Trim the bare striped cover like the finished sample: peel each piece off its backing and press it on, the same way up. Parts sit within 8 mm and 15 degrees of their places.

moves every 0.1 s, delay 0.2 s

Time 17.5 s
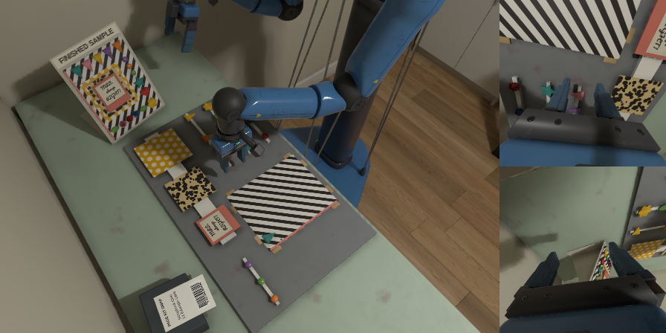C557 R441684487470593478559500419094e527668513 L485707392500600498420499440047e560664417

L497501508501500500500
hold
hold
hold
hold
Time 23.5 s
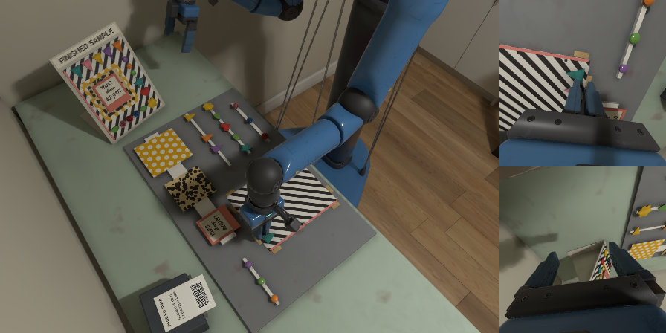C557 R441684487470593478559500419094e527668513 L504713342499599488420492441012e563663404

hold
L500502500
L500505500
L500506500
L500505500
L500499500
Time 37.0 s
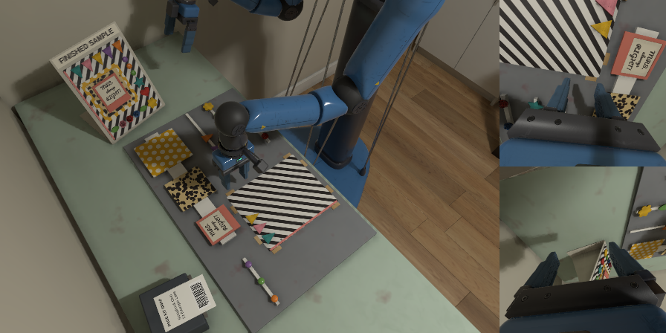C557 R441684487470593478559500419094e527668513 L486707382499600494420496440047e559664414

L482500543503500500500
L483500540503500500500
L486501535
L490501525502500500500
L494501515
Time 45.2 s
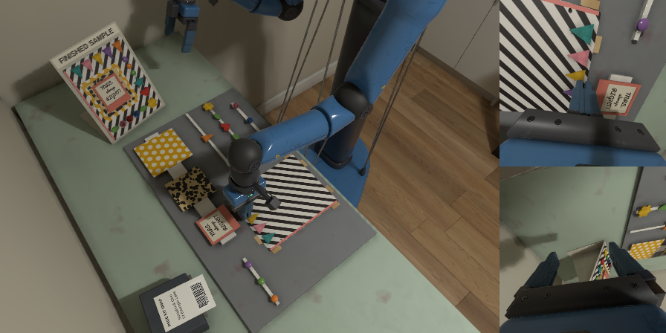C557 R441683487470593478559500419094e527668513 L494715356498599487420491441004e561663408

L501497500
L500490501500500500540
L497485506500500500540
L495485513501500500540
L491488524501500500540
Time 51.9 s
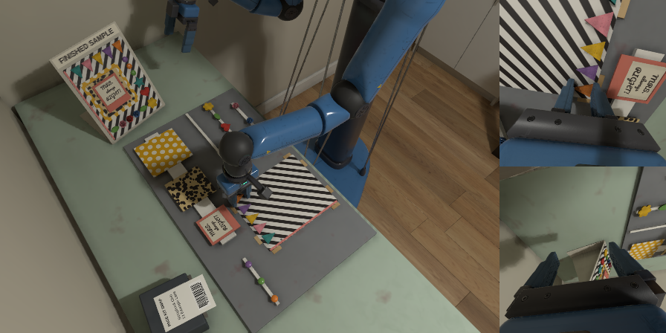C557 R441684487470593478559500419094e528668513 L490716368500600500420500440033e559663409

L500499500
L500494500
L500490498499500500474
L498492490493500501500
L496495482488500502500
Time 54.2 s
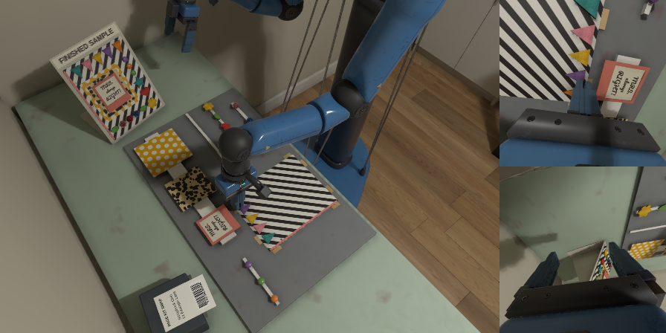C557 R441684487470593478559500419094e528668513 L489714363499599488420492441004e559663410

L501505500
L500506500
hold
hold
hold
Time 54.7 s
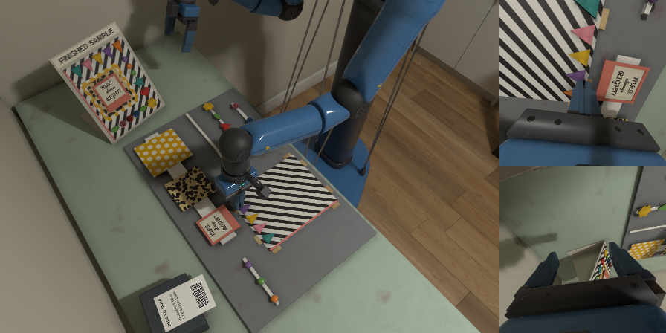C557 R442683487470593478559500419094e527668513 L489715363498599488420491441004e559663410

L500497500
L501490501500500500540
L501485506500500500540
L502485514501500500540
L503488525502500500540
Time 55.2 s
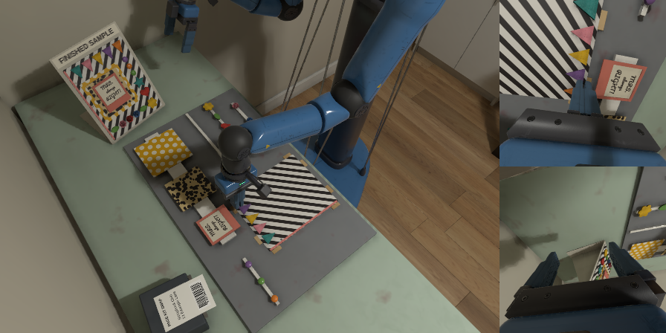C557 R441684487470593478559500419094e527668513 L489711364499599488420492441008e559663410

L504491535503500500500
L506495543503500499500
L506498547504500499500
L506499549504500499500
L506500548504500500500
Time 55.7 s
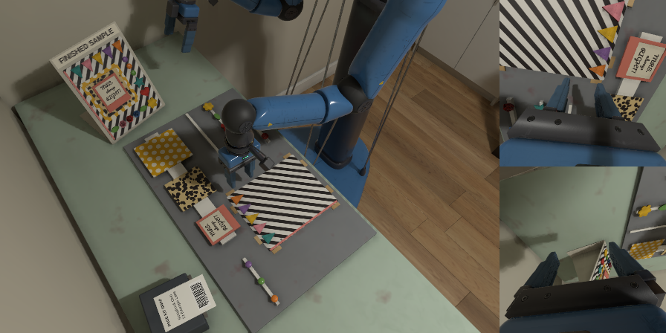C557 R441684487470593478559500419094e527668513 L492707384499600493420495441048e565666417

L506501545504500500500
L506501539504500499500
L504502528503500499500
L501502518502500500500
L501501509
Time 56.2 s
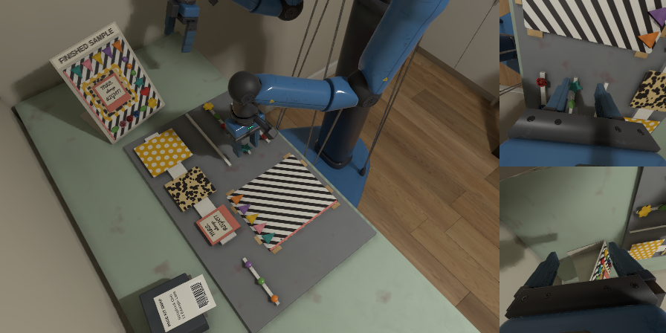C557 R441684487470593478559500419094e527668513 L495707405500600498420499440048e570667422

hold
L500500500
hold
hold
L500506500
L499512500
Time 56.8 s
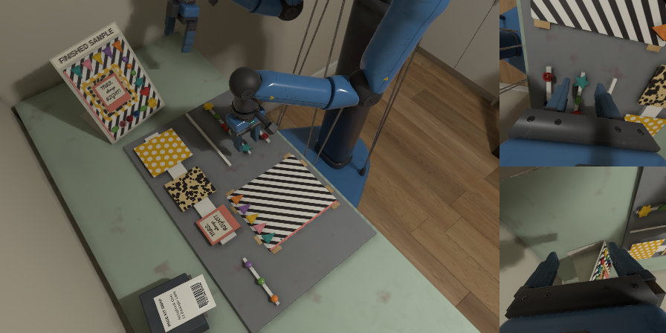C557 R441684487470593478559500419094e528668513 L495708408500600500420500440048e572667423

L500514500
L500513500
L500510500
L500505500
hold
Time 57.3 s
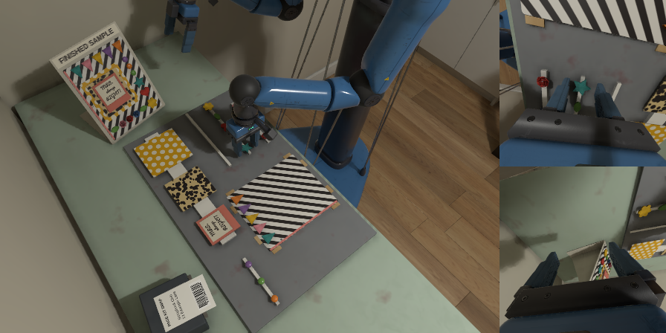C557 R441684487470593478559500419094e528668513 L495714408500600500420500440048e572667423

L500500500
L500500500500500500480
hold
hold
hold
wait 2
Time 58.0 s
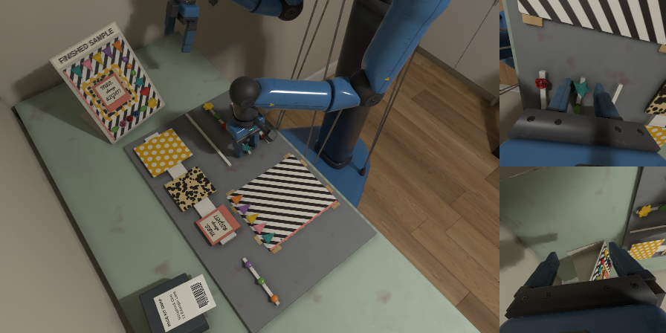C557 R441684487470593478559500419094e527668513 L495715408500600500420500440034e573668423

L500499500
L500497500500500500494
L501495499
L505491493
L510488486
L519489475
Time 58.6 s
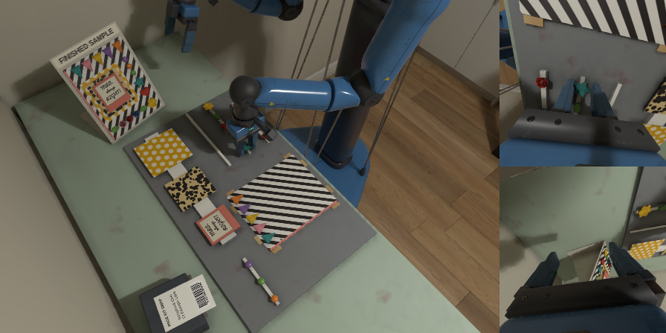C557 R441684487470593478559500419094e528668513 L495713408500600500420500441033e573668423

L527492464
L530498460
L529503461
L522507470
L513507481
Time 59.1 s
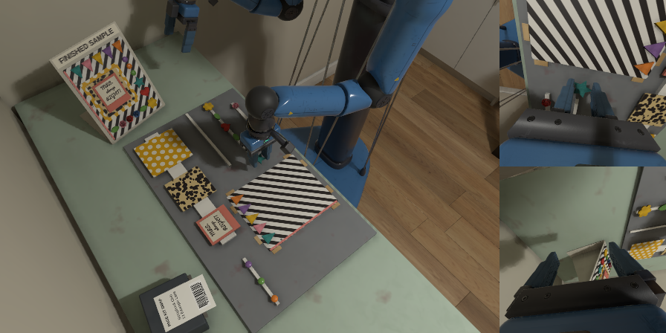C557 R441684487470593478559500419094e528668513 L508710391500600500420500440033e580668422

L506505491
hold
L501500500
hold
hold
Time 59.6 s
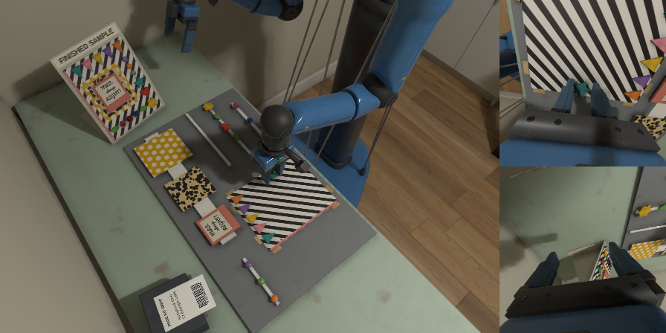C557 R441684487470593478559500419094e528668513 L513712383500600500420500441033e581668422

hold
L500506500
L500511501
L500510501
L500506500500500500510
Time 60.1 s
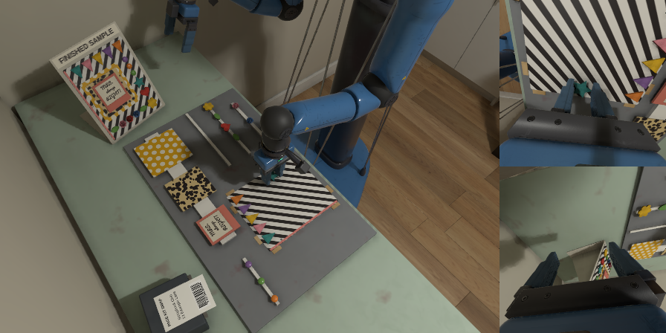C557 R441684487470593478559500419094e528668513 L513714383500600500420500440033e581668422

L500503500500500500506
hold
hold
L500499500
L500494500
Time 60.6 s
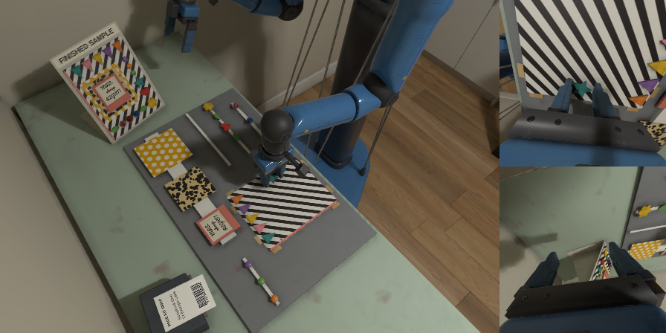C557 R441684487470593478559500419094e528668513 L513716383500600500420500440039e582668423

L500490499499500500474
L500492492493500501500
L500495485488500502500
L501498489492500501500
hold
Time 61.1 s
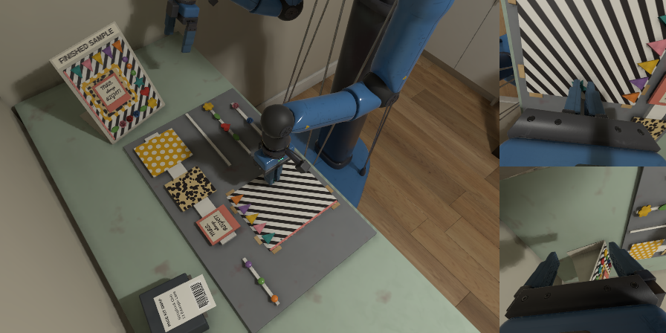C557 R441684487470593478559500419094e528668513 L513713380499600490420493441013e583668423

L500500500499500500500
L500500500499500500493
hold
hold
hold
hold
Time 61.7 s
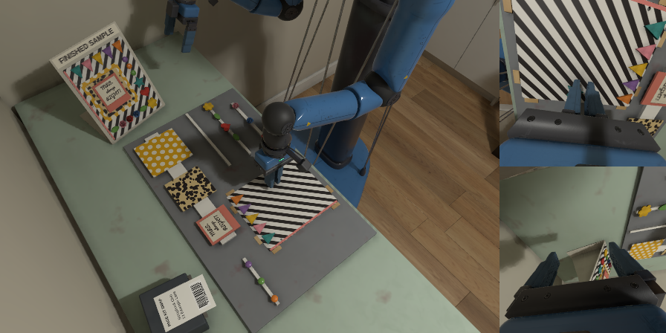C557 R441684487470593478559500419094e527668513 L513713379499599487420491441013e583668424

hold
hold
L500502500
L500505500
L500507500
L500506500
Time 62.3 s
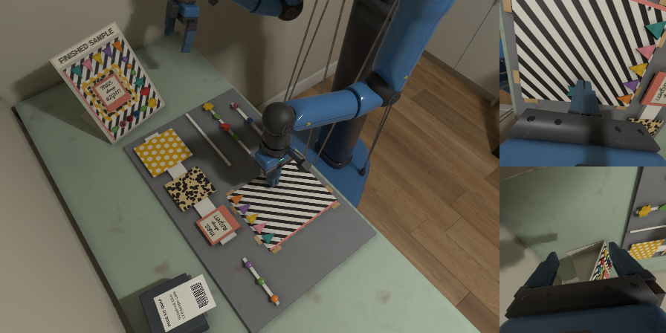C557 R441684487470593478559500419094e528668513 L513713379499599487420491441002e583668424

L500499500
L500496500
L500497500
L500502500
L500505500
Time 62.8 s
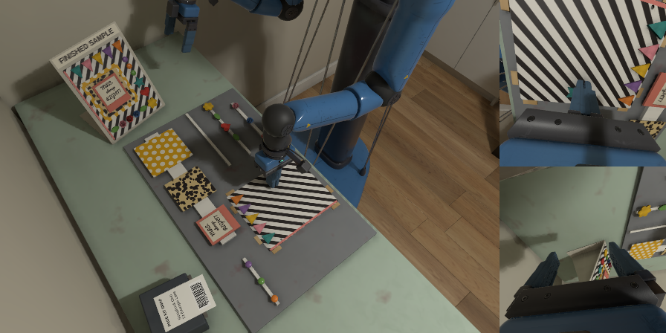C557 R441684487470593478559500419094e528668513 L513714379499599487420491441002e583669424

L500506500
hold
hold
L500505500501500500500
hold
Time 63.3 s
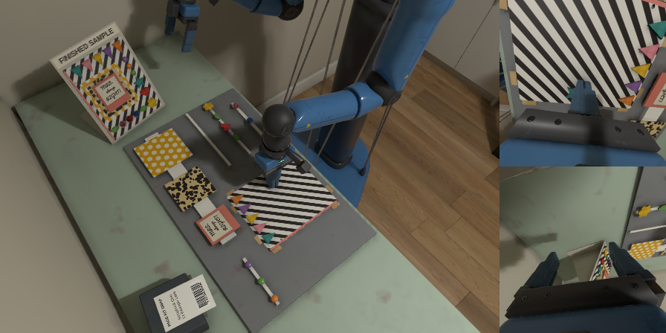C557 R442683487470593478559500419094e528668513 L513715379498599487420491441002e583668424

hold
L501498500
L500490501500500500540
L496485505500500500540
L491485512500500500540
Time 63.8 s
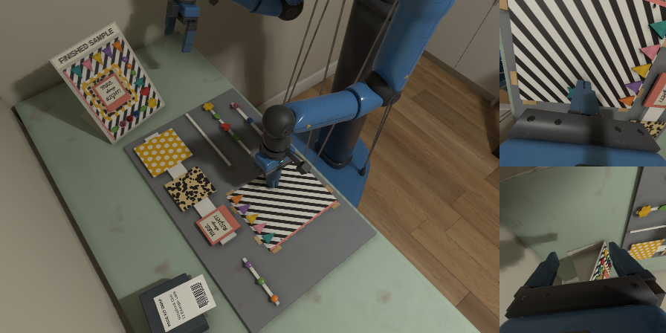C557 R442684487470593478559500419094e528668513 L513714379498599488420492441002e583669424

L485488523501500500540
L478491532501500500538
L473494538502500500500
L471498542503500500500
L470499543503500500500
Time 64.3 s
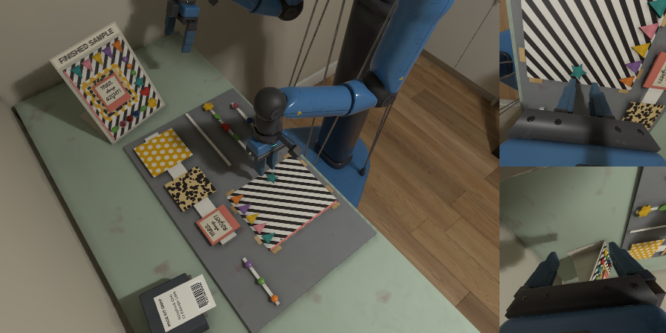C557 R441684487470593478559500419094e527668513 L505707391498599489420492441042e578668423

L470500544503500499500
L470500544503500500500
L470500544503500500500
L470499544503500500500
L470499543503500500500
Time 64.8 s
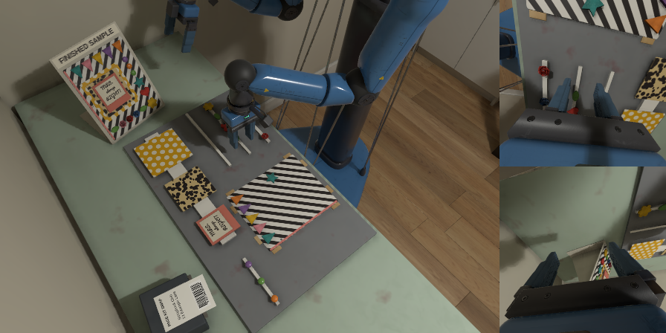C557 R441684487470593478559500419094e527668513 L490707412499600493420495441044e568667424

L470500543503500500500
L470500543503500500500
L473500540
L476501535502500500500
L482501526502500500500
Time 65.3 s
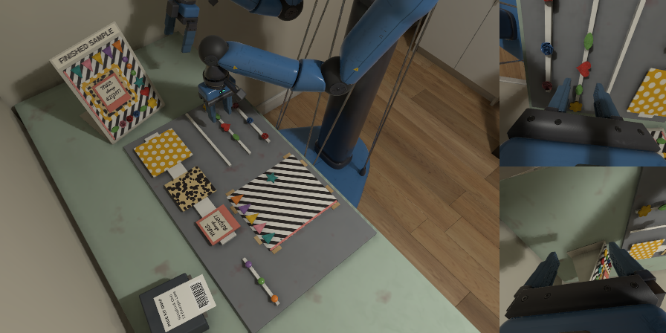C557 R441684487470593478559500419094e528668513 L472707438500600498420499440044e549661431

L489501516
L495501507501500501500
hold
hold
L500499500
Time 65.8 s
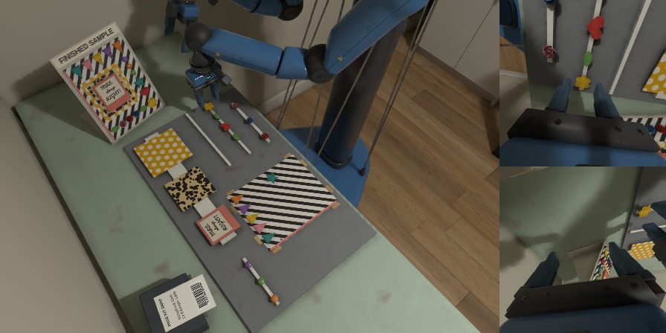C557 R441684487470593478559500419094e527668513 L465708449500600499420500440044e543658434

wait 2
L500500500
hold
L500501500
L500506500
L500511500
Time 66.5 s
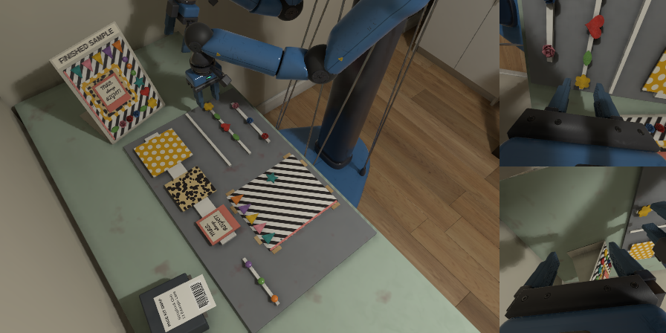C557 R441684487470593478559500419094e527668513 L465708449500600500420500440044e544658434

L500514500
L500513500
L501509500
L500505500
L500502500
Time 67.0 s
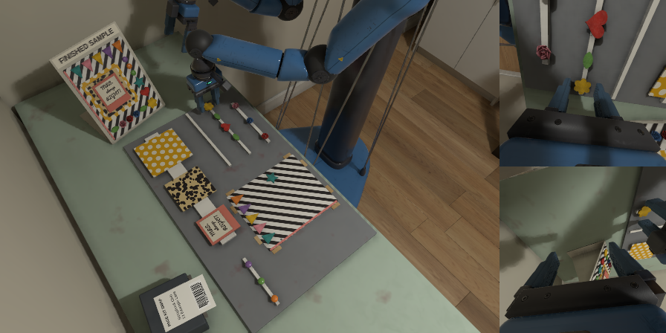C557 R441684487470593478559500419094e527668513 L465714449500600500420500440044e544658434

hold
L500500500500500500480
hold
hold
hold
hold
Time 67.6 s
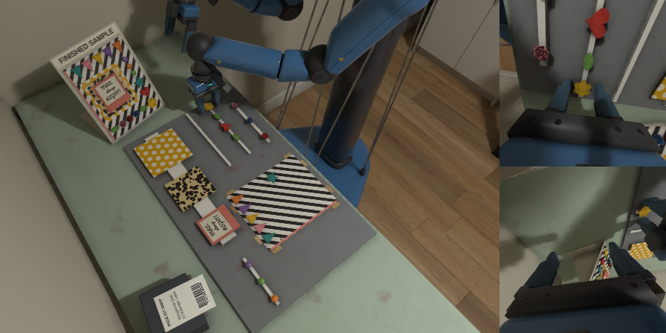C557 R441684487470593478559500419094e528668513 L465715449500600500420500440032e544658434

hold
L500499500500500500494
L501498500
L501496499
L505491496
L511487491
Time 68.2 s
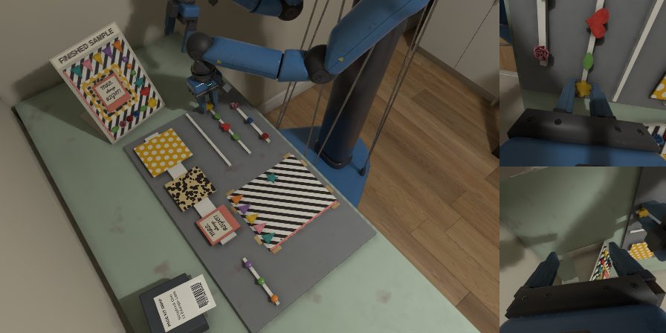C557 R441684487470593478559500419094e528668513 L465714449500600500420500440030e544658433

L521488483
L529490476
L535494470
L538498468
L539500467
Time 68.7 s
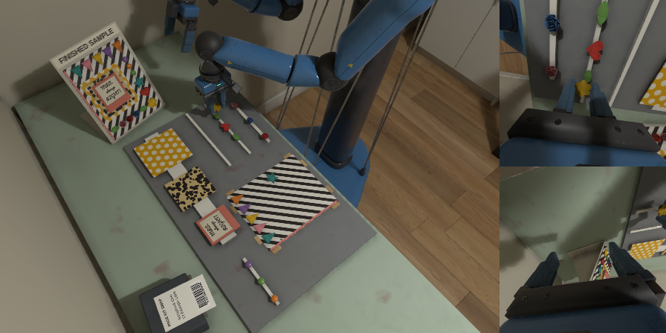C557 R441684487470593478559500419094e527668513 L476709440499600500420499440030e556663429

L539500466
L540501466
L540501467
L539500467
L539500466
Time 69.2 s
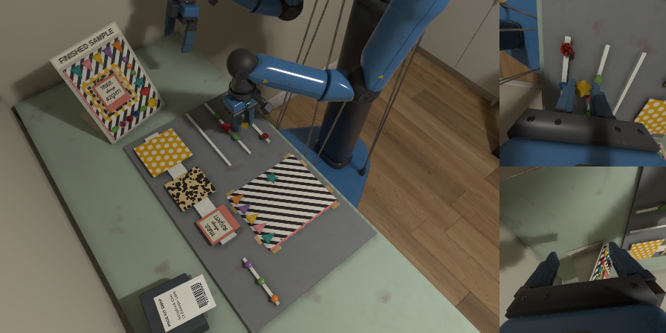C557 R441684487470593478559500419094e527668513 L495708423499600500420500440030e573668425

L540502467
L539503467
L536504469
L531506473
L523508481
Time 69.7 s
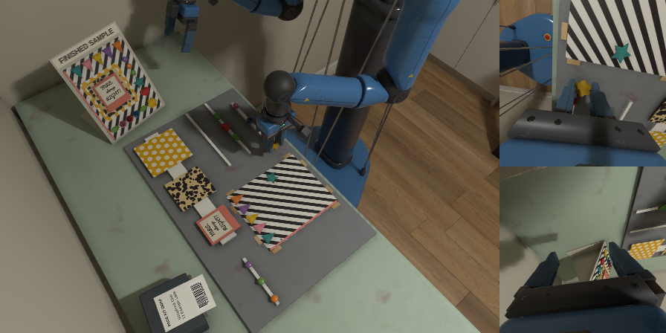C557 R441684487470593478559500419094e527668513 L519709403499600500420500440030e594668428

L514508488
L507505493
hold
hold
hold
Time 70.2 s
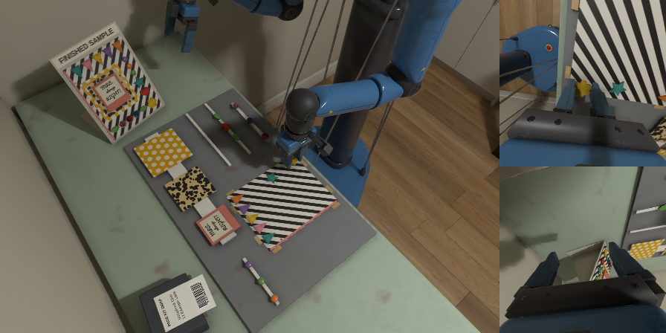C557 R441684487470593478559500419094e527668513 L528712395500600500420500440030e598668431

hold
L500505500
L500510500
L500510500
L500506500500500500510
L500503500500500500506
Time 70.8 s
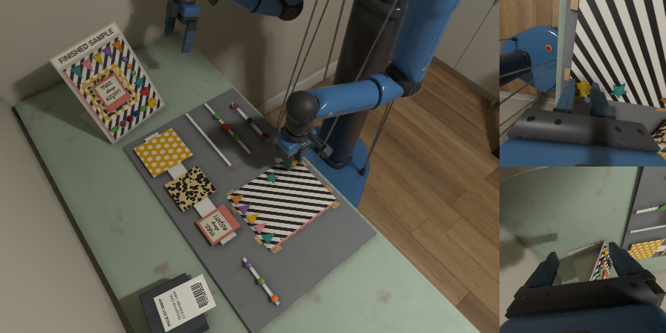C557 R441684487470593478559500419094e528668513 L528715395500600500420500440030e598668431

hold
hold
L500499500
L500495500
L500490499499500500477
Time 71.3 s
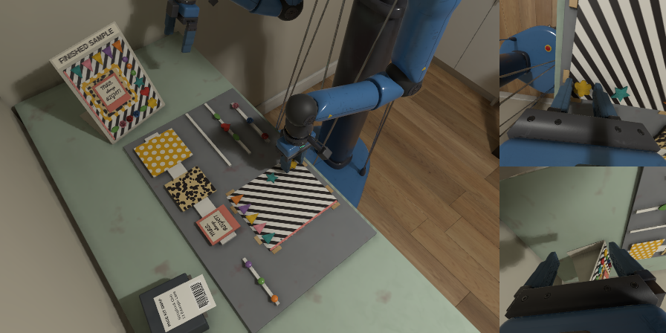C557 R441684487470593478559500419094e528668513 L528716395500600500420500440036e598668431

L499491492493500501500
L499495485488500502500
L500498489491500501500
L500499496
hold
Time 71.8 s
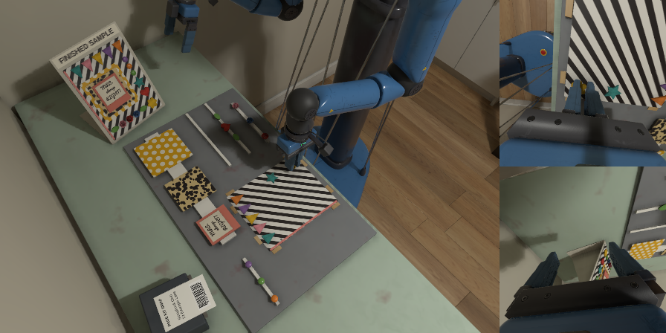C557 R441684487470593478559500419094e528668513 L527713392499600490420493441013e599667432

L500500500500500500494
hold
L500500500
hold
hold
L500502500
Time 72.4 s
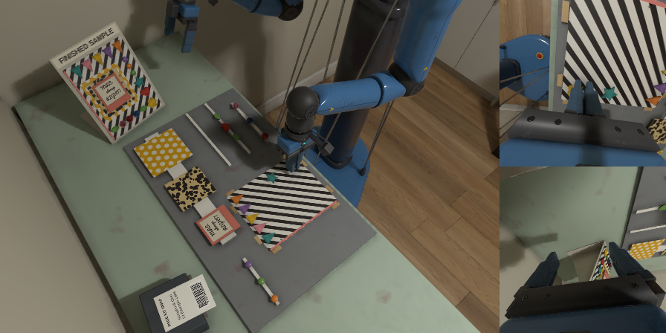C557 R441684487470593478559500419094e527668513 L527713391499599487420491441003e600667432

L500505500
L500506500
L500505500
L500500500
L501496500
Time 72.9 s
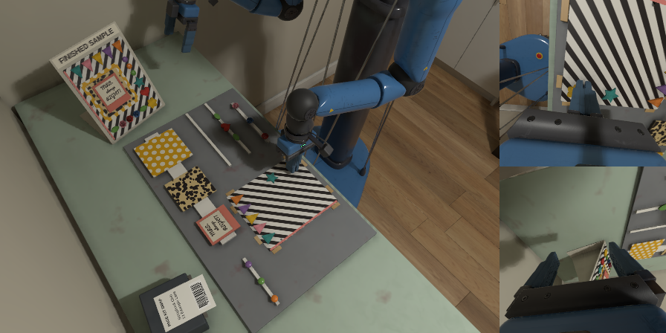C557 R441684487470593478559500419094e528668513 L527715391499599488420491441003e600667432

L500497500
L500502500
L500505500
L500506500
L500505500
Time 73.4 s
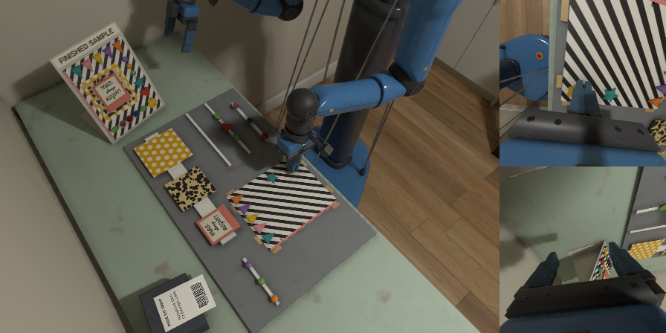C557 R441684487470593478559500419094e528668513 L527714391499599488420491441003e600667432

hold
hold
L500498500
L499490501500500500526
L495485504
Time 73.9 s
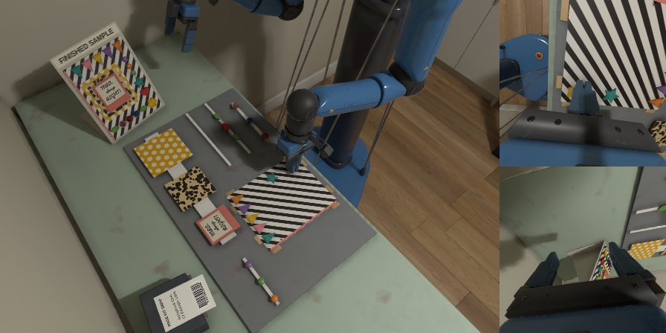C557 R441684487470593478559500419094e528668513 L527715391499599488420491441003e600667432

L489485510501500500500
L480488518
L472491525502500500500
L465495530503500500500
L461498533503500500500
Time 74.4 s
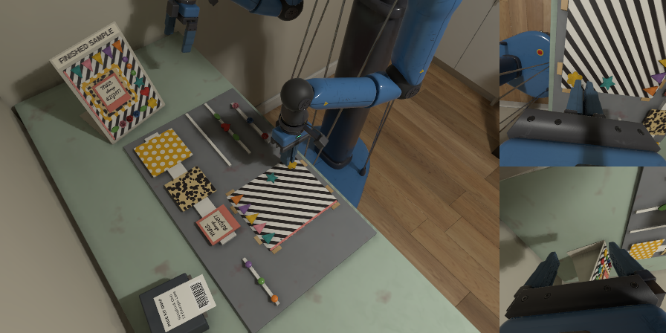C557 R442683487470593478559500419094e527668513 L521708397498599489420492441023e594668428

L460499535503500500500
L460499535503500499500
L460500535503500500500
L460500535503500500500
L460500535504500500500
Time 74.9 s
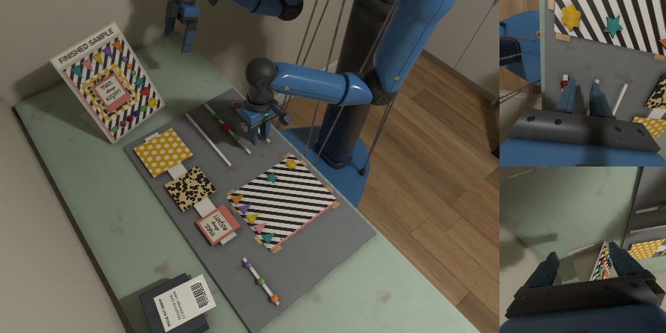C557 R441684487470593478559500419094e527668513 L502707413500600493420495440029e579668425

L460500534504500500500
L463500532503500500500
L468500528
L477501520502500501500
L486501512
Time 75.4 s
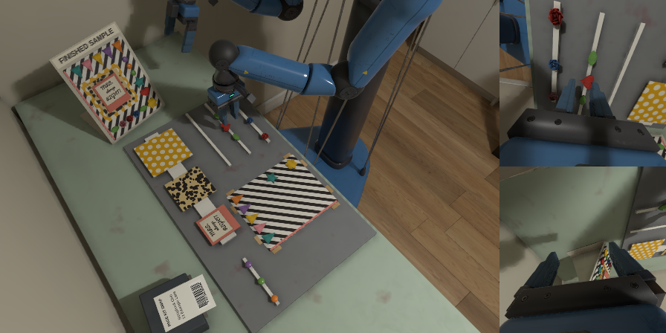C557 R441684487470593478559500419094e528668513 L478707434501600498420499440029e555663428

L493501506501500500500
hold
hold
hold
hold
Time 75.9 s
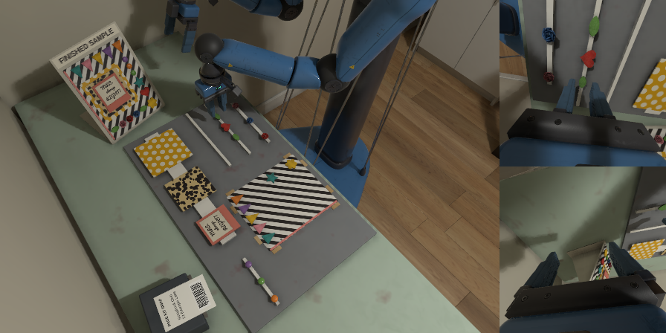C557 R441684487470593478559500419094e528668513 L473708439501600500420500440029e551661429

L500505500
L500511500
L500514500
L500513500
L500509500
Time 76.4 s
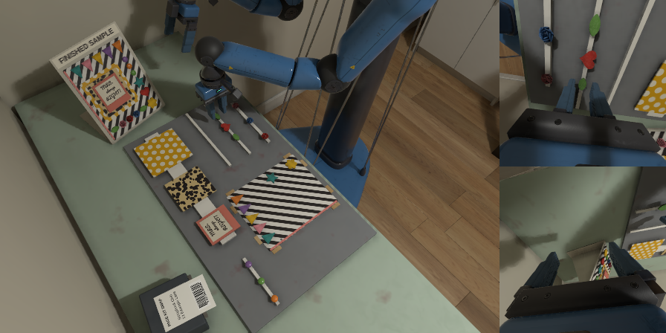C557 R441684487470593478559500419094e527668513 L473712438500600500420500440029e551662429

L500505500
hold
hold
L500500500500500500481
hold
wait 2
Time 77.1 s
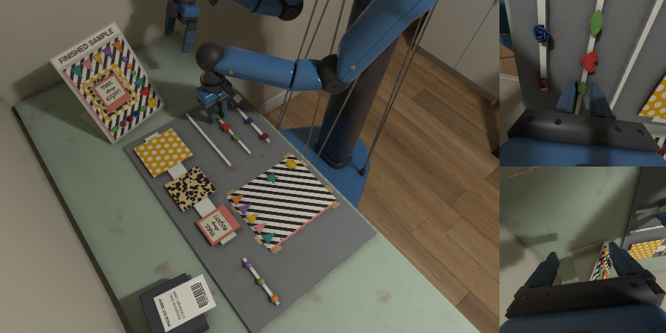C557 R441684487470593478559500419094e527668513 L473715438500600500420500440029e552662429

hold
hold
hold
L501498500500500500495
L501495499
L505491496
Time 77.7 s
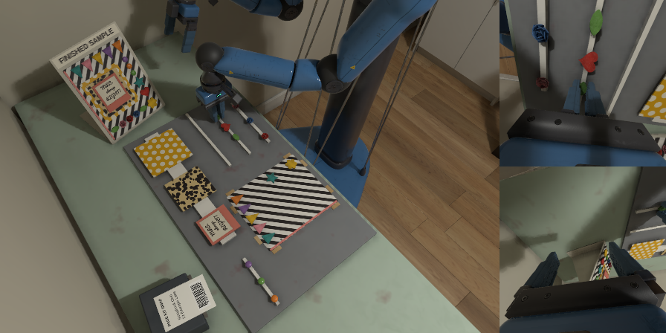C557 R441684487470593478559500419094e528668513 L473715438500600500420500440015e552662429

L511487491
L520488484
L527490477
L533494472
L537498469500500500500
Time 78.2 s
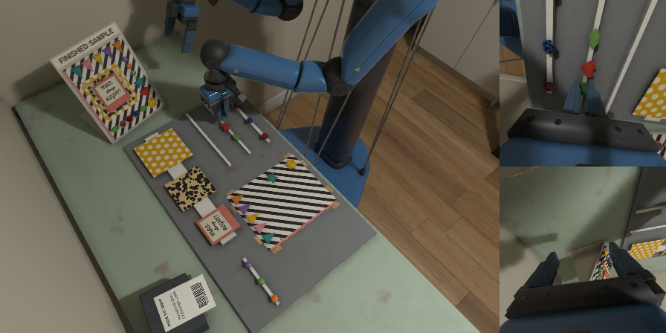C557 R441684487470593478559500419094e527668513 L479709433500600500420500440015e559665427

L538500469
L538500469
L537500468
L537500468
L537500469
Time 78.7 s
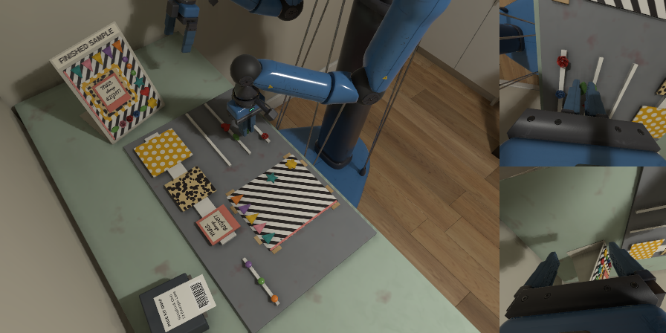C557 R441684487470593478559500419094e527668513 L499708416500600500420500440015e578668424

L537501469
L538501468
L537502468
L534504471
L530506475
